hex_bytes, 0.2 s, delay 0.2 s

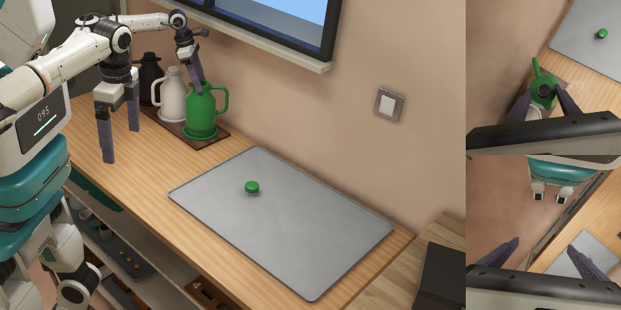R -224 673 985, 0 100 0, 25 0 97, 128. L -73 888 1697, 33 94 -4, -14 0 -99, 61. Base. Camera 1107, 3 58 82, 100 -5 0

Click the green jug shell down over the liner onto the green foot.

8008008008008008000007EB7FD8528008008009A1800800800
